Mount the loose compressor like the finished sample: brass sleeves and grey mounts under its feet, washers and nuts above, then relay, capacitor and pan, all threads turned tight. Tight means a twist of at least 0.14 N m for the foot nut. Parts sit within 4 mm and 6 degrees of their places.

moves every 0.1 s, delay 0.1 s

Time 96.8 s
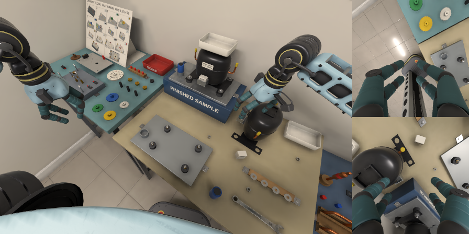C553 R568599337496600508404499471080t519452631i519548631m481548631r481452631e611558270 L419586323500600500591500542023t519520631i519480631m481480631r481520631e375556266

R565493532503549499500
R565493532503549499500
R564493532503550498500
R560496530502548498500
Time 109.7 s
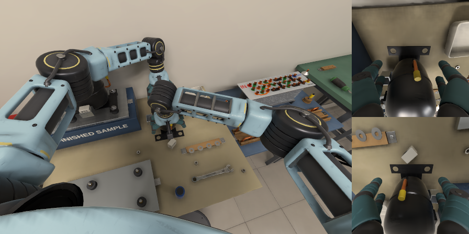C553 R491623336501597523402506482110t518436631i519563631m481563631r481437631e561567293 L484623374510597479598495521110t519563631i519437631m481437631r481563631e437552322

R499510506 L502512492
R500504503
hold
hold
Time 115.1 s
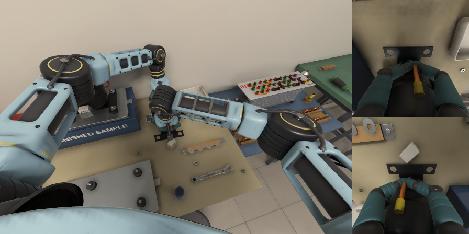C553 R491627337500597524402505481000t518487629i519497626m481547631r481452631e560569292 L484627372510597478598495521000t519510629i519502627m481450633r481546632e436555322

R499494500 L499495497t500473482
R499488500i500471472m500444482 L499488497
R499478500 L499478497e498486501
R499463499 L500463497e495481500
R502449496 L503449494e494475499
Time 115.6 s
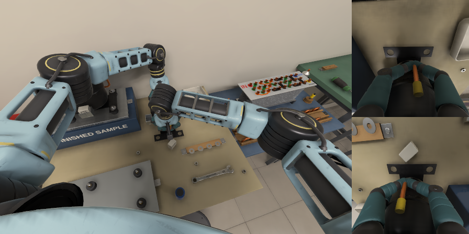C553 R491626336500597523402505481000t518488629i519497626m481547631r481453632e560568291 L484627371509597478598495521000t519509629i519502627m481450633r481546632e436554321

R506441490 L507440488e494472499
R513445484500497500500 L509438481502496500500e489473498
R522455479500491500500 L510448474502490500500e481476495
R531467474499485500500 L511461466502483500500e475481494
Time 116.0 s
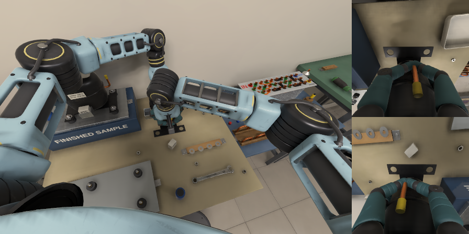C553 R493611334500597524402505479000t518488629i519497627m481547631r481454631e563563292 L485611368510597478597495522000t519509629i519502627m481450633r481545632e433546320

R538479468499480500500 L514475457501479500500e473484492
R542486463499478499500 L517483449501477500500e473487491
R545490460499478499500 L520487445501476500500e476489491
R545491459498478499500 L521488442501476500500e481489492
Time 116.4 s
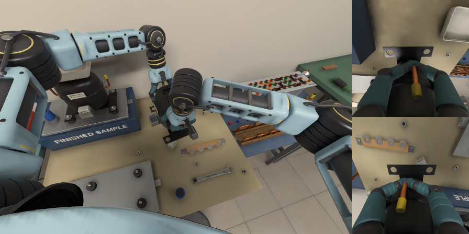C553 R504607324494597524409505458000t518488629i519497627m481547631r481454631e578561290 L489606357514597481590495543000t519507628i519502627m481450633r481544632e424541318

R545491460498477499500 L521489441501476500500t500476484e486489493
R544492462498477499500 L522490441501476500500e490488494
R542492463498477499500 L522490441501476500500e494487495
R539493465498479499500 L522490443501477500500e500487497
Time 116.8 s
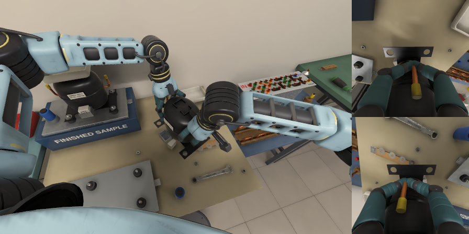C553 R516606314489597522421505439000t518489629i519497627m481547631r481454631e595562282 L494606342518597485578495562000t519507628i519502627m481450633r481544632e417538315

R535493468499481499500 L520490447501479500500e503487498
R528493474499484499500 L517490455501483500500e505488499
R521493480499488498500 L514491464500486500500e508489500
R513493487499492498500 L509491475e509493501
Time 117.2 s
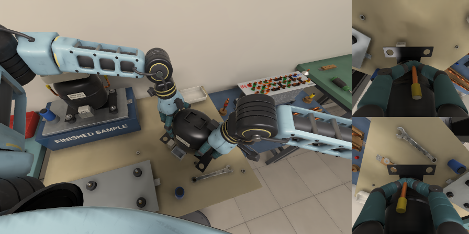C553 R528606304484597519438505422000t518489629i519497627m481547631r481454631e608562271 L500605326521597490561495579000t519507628i519502627m481450633r481544632e415535315

L506491485500494500500e507495501
L503491492501497500500e505497501
Le505496501
hold
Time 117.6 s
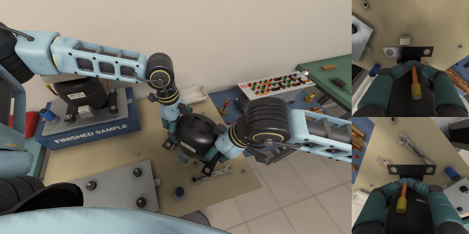C553 R531606301483597518443505418000t518489629i519497627m481547631r481454631e611562266 L502606322521597491556496583000t519507628i519502627m481450633r481544632e416534315

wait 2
R499493499 Le505495501
hold
Re497490505 L502491497e505489502
Re497488504 Le506487502
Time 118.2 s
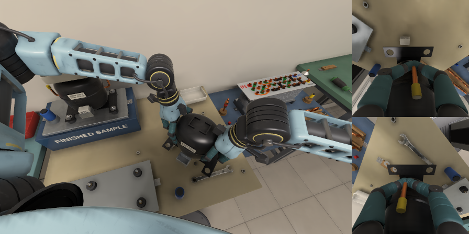C553 R531607301483597518443505418000t518489629i519497627m481547631r481454631e612562266 L502606321522597491556495583000t519508628i519502627m481450633r481544632e416535315

Re497485503 Le506484503
Re496485503 Le506484504
Re496484503 Le507482504
Re496484502 Le507482504
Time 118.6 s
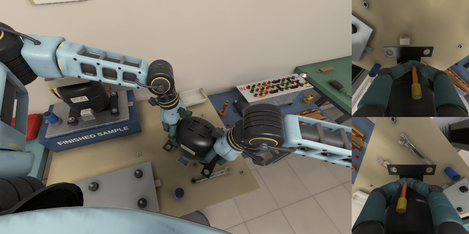C553 R531612301483597518443505418000t518489629i519497627m481547631r481454631e612564265 L502611322522597491556495583000t519508628i519502627m481450633r481544632e417536315

Re496483502 Le508481504
Re496482502 Le508481505
Re495481502 Le508481505
Re495480502 Le508480505
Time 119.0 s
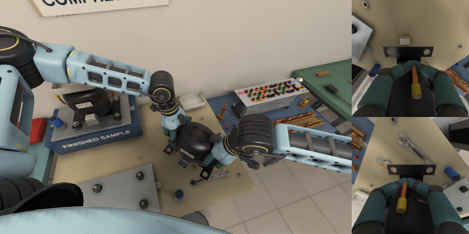C553 R531620301483597518443505418000t518489629i519497627m481547631r481454631e612567264 L502619322522597491556495583000t519508628i519502627m481450633r481544632e418539316

Re495480502 Le509480504
Re495482503 Le508482504
Re495484503 Le507484503
Re495486504 L502490496e506486503
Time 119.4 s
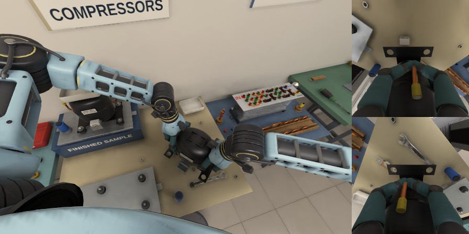C553 R531628301483597518443505418000t518489629i519497627m481547631r481454631e611570263 L502627321522597491556495583000t519508628i519502627m481450633r481544632e420542318

Le508491503
Re496491505 Le505491502
hold
hold
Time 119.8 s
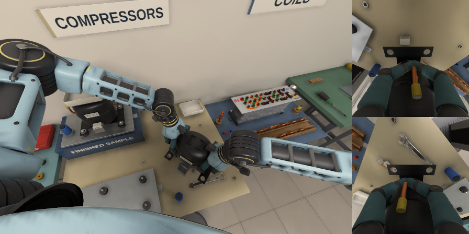C553 R531634301483597518443505418000t518489629i519497627m481547631r481454631e611572262 L502633321522597491556495583000t519508628i519502627m481450633r481544632e421545318

hold
hold
hold
B499500504
B498500512
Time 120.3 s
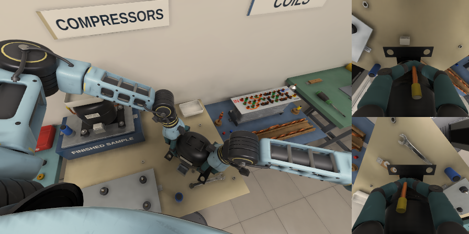C553 R531635301483597518443505418000t518489629i519497627m481547631r481454631e611573262 L502634321522597491556495583000t519508628i519502627m481450633r481544632e422546318

R498491499 B497500523
R497491499 B495499533
B493499542
B492499551
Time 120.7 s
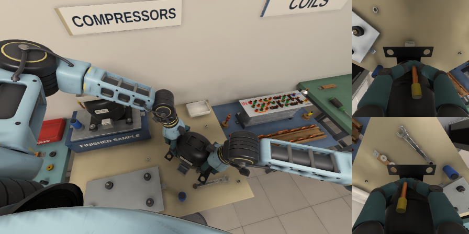C553 R531635301483597518443505418000t518489629i519497627m481547631r481454631e611573260 L502634321521597491556495583000t519508629i519502627m481450633r481544632e423545320

B491499559
B490499565
B489498571
B489498575
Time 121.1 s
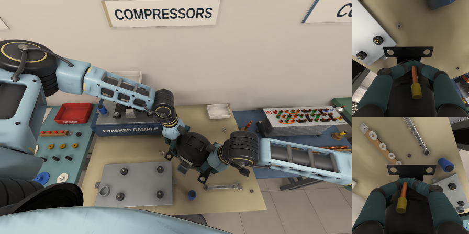C553 R531635301483597518443505418000t518489629i519497627m481547631r481454631e612573260 L502634321522597491556495583000t519508629i519502627m481450633r481544632e424546321

B488498578
B488498580
B488498581
B488498579
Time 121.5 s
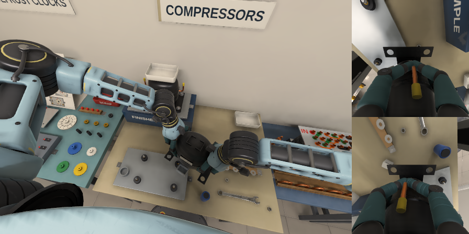C553 R531635301483597518443505418000t518489629i519497627m481547631r481454631e612573259 L502634321522597491556495583000t519508629i519502627m481450633r481544632e425546321

B488498576
B489498573
B490499568
B491499561
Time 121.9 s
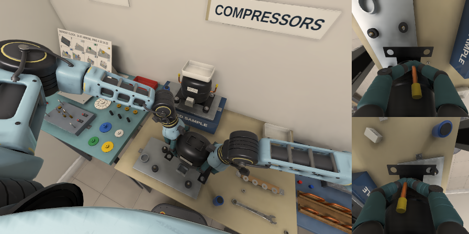C553 R531635301483597518443505418000t518489629i519497627m481547631r481454631e612573260 L502634321522597491556495583000t519508629i519502627m481450633r481544632e424546321

B492499554
B493499546
B494499537
B496500527
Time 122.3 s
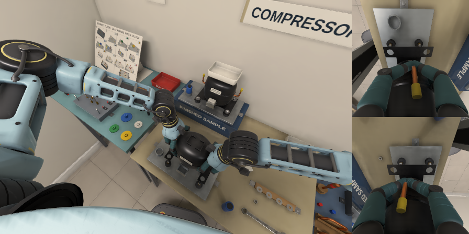C553 R531635301483597518443505418000t518489629i519497627m481547631r481454631e611573261 L502634321522597491556495583000t519508629i519502627m481450633r481544632e423546320

B497500517
hold
hold
L503490497
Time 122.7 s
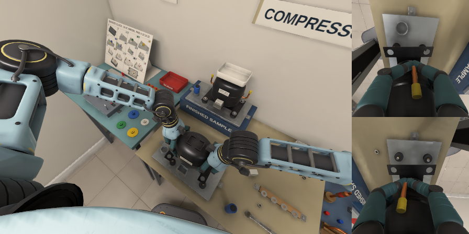C553 R531635301483597518443505418000t518489629i519497627m481547631r481454631e611573263 L502634321522597491556495583000t519508629i519502627m481450633r481544632e422546318

hold
hold
hold
R501492497499502499500 L505490495501501500500
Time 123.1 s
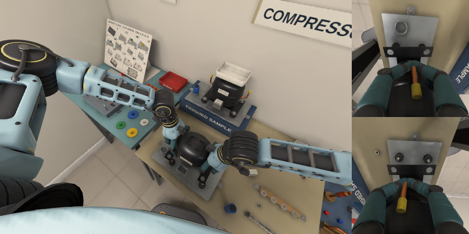C553 R531635301483597518443505418000t518489629i519497627m481547631r481454631e610573262 L502634321522597491556495583000t519508629i519502627m481450633r481544632e421546318

R504494495499503499500 L510492495501502500500
R507499493499504499500 L513498494501503500500
R507505493499504498500 L513503494501503500500
R504508495 L510506494
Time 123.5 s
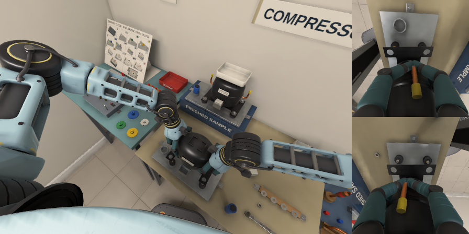C553 R533635300483597518442505419000t518489629i519497627m481547631r481454631e612573261 L504634321521597491558495582000t519508629i519502627m481450633r481544632e424546319

R501507497500502498500 L506505496
R499503498 L503501496
hold
hold
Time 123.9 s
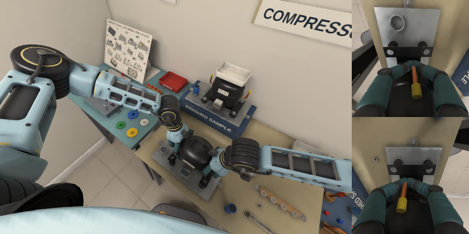C553 R534640299484597518440505420000t518489629i519497627m481547631r481454631e612574259 L505639320521597490559495580000t519508629i519502627m481450633r481544632e426549320

hold
hold
R497493500499502498500 L502492498500501500500
R496495499498503498500 L502495499500502499500
R496499500 L501500499499502499500
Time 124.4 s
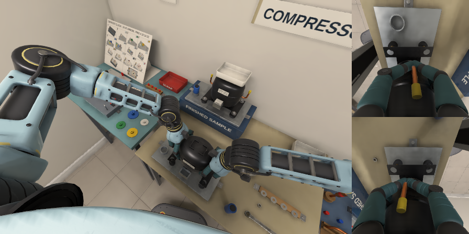C553 R534640299484597518440505420000t518489629i519497627m481547631r481454631e612575259 L505640320521597490560495580000t519508629i519502627m481450633r481544632e426549320

R496504500498502497500 L501505499499501499500
R497506500 L501506498
R498505500498501498500 L501505497
R498501499
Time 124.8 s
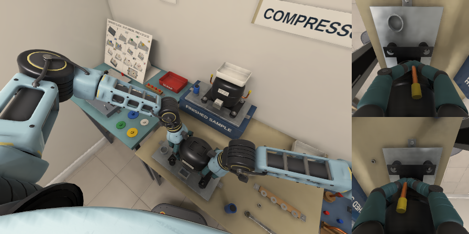C553 R533643299486598517438505421000t518489629i519497627m481547631r481454631e611576260 L505643321522597488561496579000t519508629i519502627m481450633r481544632e427552320

L502495497
L502492497
hold
hold
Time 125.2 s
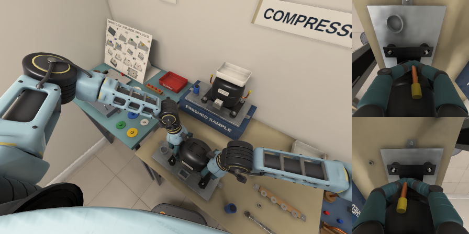C553 R533645298486598516438504422000t518489629i519497627m481547631r481454631e610577260 L505646321522597487561496579000t519508629i519502627m481450633r481544632e427553320

R498494500 L502492497
R498496500 L502493497501499500500
R499496499 L502495496
R501491498 L503494495
R501490499 L504493496
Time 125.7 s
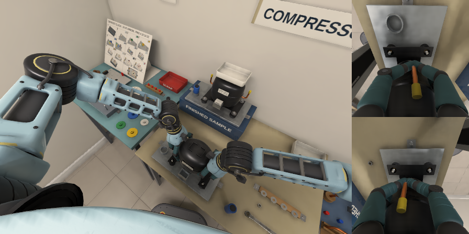C553 R533646298486598516438504421000t518489629i519497627m481547631r481454631e610577260 L505647321522597487561496579000t519508629i519502627m481450633r481544632e427554320

R500490501 L503492498
R498491502 L501493500
R496491503
R495492502 L498493499
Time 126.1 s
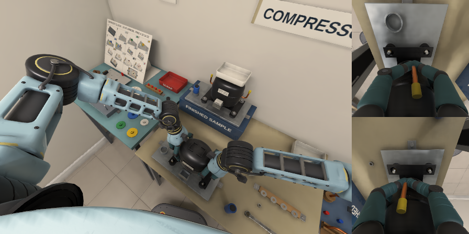C553 R534646298486598516438504421000t518489629i519497627m481547631r481454631e610577260 L506647321523597487561496579000t519508629i519502627m481450633r481544632e428554320

R495492500 L498492497
R495492498 L498492495
R497492497 L500492494
R498492497 L501493494t499475483
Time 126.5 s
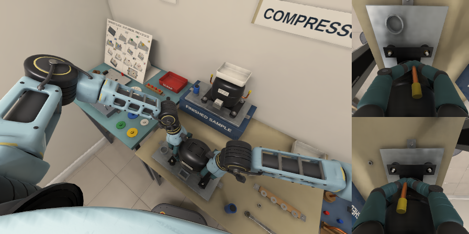C553 R533646299486598516438504421000t518489629i519497627m481547631r481454631e609578260 L505647321523597487561496580000t519508629i519502627m481450633r481544632e427554320

R500492497 L503493495
R501492498 L504492496
R501492500 L505492497
R500493501 L503494498
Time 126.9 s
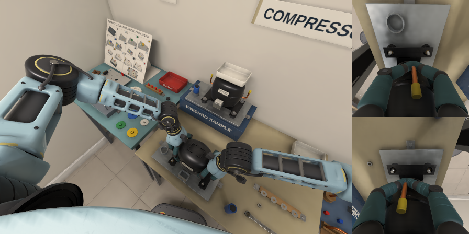C553 R533647298486598516438504421000t518489629i519497627m481547631r481454631e610578260 L505648320523596487560496580000t518507628i519502627m481450633r481543632e427554320

R498495501 L502495499
R498496501 L501496498
R498497500 L501497498
hold
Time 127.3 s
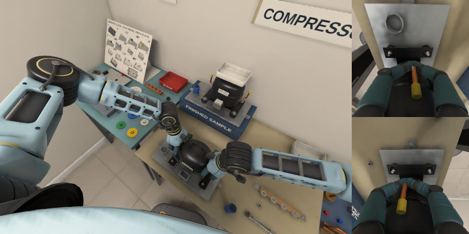C553 R534647298486598516438504421000t518489629i519497627m481547631r481454631e610578260 L505648321523596487560497580000t518507628i519502627m481450633r481543631e428555320

hold
hold
R498494501t501526483i500470471m500444483r500553485 L502493498
R498491501 L501490498
R497488502 L501487499
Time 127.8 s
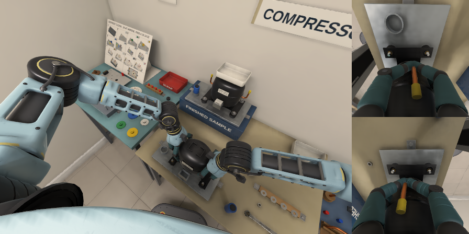C553 R534647299486598515438504421000t518489629i519497626m481547631r481454631e610578261 L505648321523596487561497579000t518507628i519502627m481450633r481543631e428555321

R497486502t500525484 L500485499
R497486501 L500485498
hold
hold
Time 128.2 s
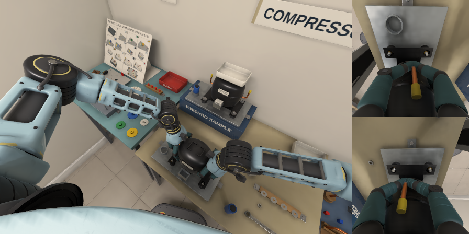C553 R533646299486598515438504421000t519489629i519497627m481547631r481455631e609578260 L505647321523596487561497580000t518507628i519502627m481451633r481543631e427554320

R498490500
L502491498
hold
R498491500
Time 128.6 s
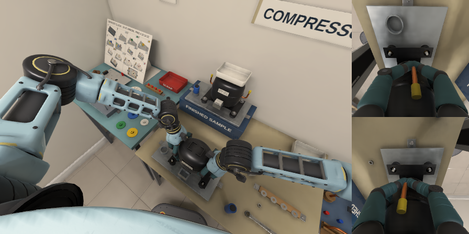C553 R533646299486598516438504421000t518489629i519497627m481547631r481455631e610578260 L505647321523597487561496580000t518507628i519502627m481451633r481543631e426554320

R498492499500501500500e498496505 L502491497502500501500
R499493499500501501500e498497503 L503492497502500502500
R499494500e499498502 L503493498
R499495501e498499503
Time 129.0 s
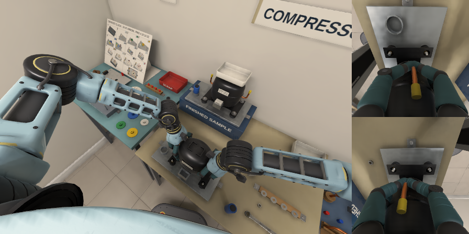C553 R533646299485598516438504421000t518489629i519497627m481547631r481454631e610577260 L505647321522597487561497579000t518507628i519502627m481450633r481543631e427554320

R498494501e496499505 L501494498
R496494500e496499506 L500493497
R496493499e496499506 L500493496
R496492497e497499505 L500492495
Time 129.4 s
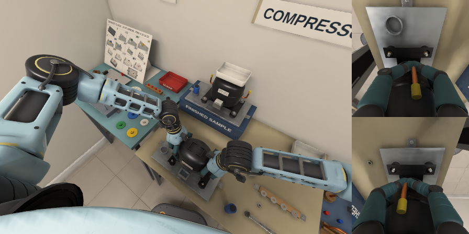C553 R533647299485598516438503422000t518489629i519497627m481547631r481454631e610578260 L505647321521597487561497579000t518507628i519502627m481450633r481543632e427554320

R498492497e498499503 L502492494
R500492497e498498503 L503493495
R501493499500501499500e499498502 L504493496
R501493500e499497503 L505493497
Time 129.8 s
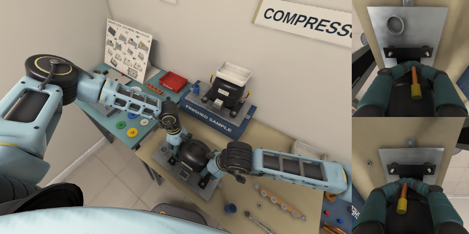C553 R533647298485598516438503422000t518489629i519497627m481547631r481455631e610578260 L505647321521597487561497579000t518507628i519502627m481450633r481543632e428554320

R501492501e498498503 L504493499
R499492502e497498505
R498492502e496497507 L502492500
R497492502e496498507 L500492499
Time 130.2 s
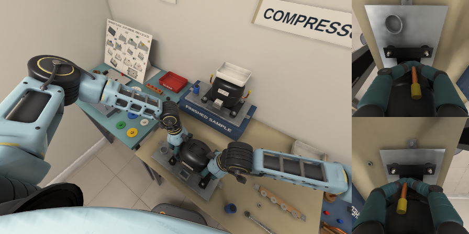C553 R534647299485598516438503422000t518489629i519497627m481547631r481455631e610578259 L505648321521597487561497579000t518507628i519502627m481451633r481543632e428555320

R497493501e496499506 L500493498
R497495499e496500505 L501495496
R497496499e496500505 L501496496
R498496499e496500505 L501497496
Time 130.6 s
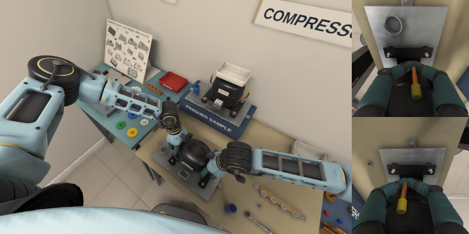C553 R533648299485598516438503422000t518489629i519497627m481547631r481454631e610578260 L505648321521597487561497579000t518507629i519502627m481451633r481543632e428555320

R498496499e496500505
Re496500505
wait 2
L502502496t500483490i500524481m500551490r500457491
Lt500495499i500510494m500535498r500470497
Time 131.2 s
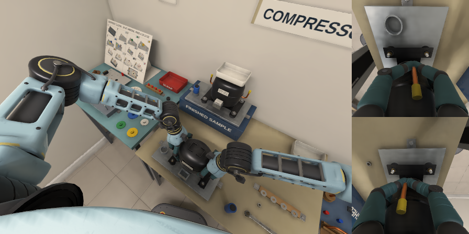C553 R533648299485597517438504422000t518489629i519497626m481547631r481454631e610578260 L505649322521597488561497579000t518508629i519502627m481451633r481543632e428555321

Lt500525507i500475509m500510503r500495504
L502502497t501546505i500441507m500491501r500514502
Lt501546501i500442505m500484498r500521499
Lt500530497i500455497
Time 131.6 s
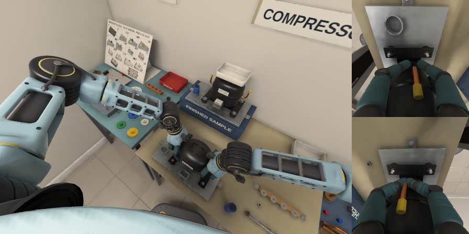C553 R534648300485597517438504422000t518489629i519497626m481547631r481454631e610578261 L506649322521597488561496579033t518531636i519481635m481449634r481547634e429555321

Lt500518495i500475494
Rt500524484i500471471 Lt500509497r500505498
Rt500523484i500472471
R497502501t500515490i500480481m500448486r500546491 Lt500502500m500499500
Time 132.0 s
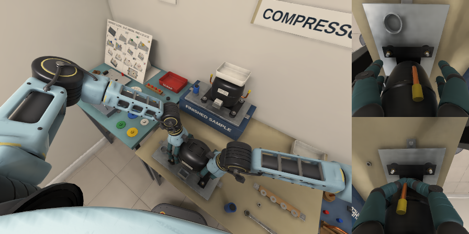C553 R533648300485597517438503422000t518489629i519497626m481547631r481455631e610578261 L506649322521597489561496579112t519564631i519436632m481435631r481565632e429556322

Rt500502499i500495495m500465497r500533497
R498501501t500472508i500529509m500491504r500507504
R498501501t500452506i500565508m500509502r500488502
Rt500453502i500566504m500516499r500481499
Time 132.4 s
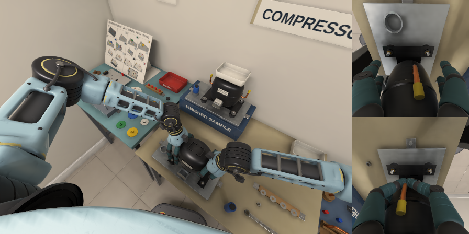C553 R533648300485597517437504422002t518483631i519501627m481547632r481453632e609578262 L506649322521597489561496579112t519566631i519434631m481434631r481566631e429556322

Rt500470496i500545497
Rt500486496i500522494m500513498
Rm500507499
Ri500504498r500498499
